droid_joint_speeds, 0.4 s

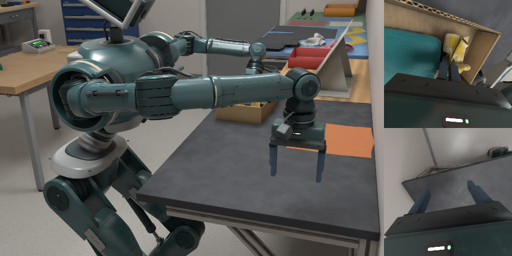R joints 105 27 -105 66 -75 88 -53, 578 -190 892, 0 0 -100, -100 -1 0, 90. L joints 102 100 -107 95 120 -90 -10, 305 472 821, -3 -54 -84, -6 -84 54, 4. Torso joints 263. Base. Camera 683 -1078 1358, -35 86 -37, 93 36 -4

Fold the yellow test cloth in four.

[0.00, 0.00, 0.00, 0.00, 0.00, 0.00, 0.00, 0.18, 0.22, 0.03, 0.29, 0.21, 0.06, -0.34, 0.43, 0.98, 0.000, 0.000, 0.000, 0.000]
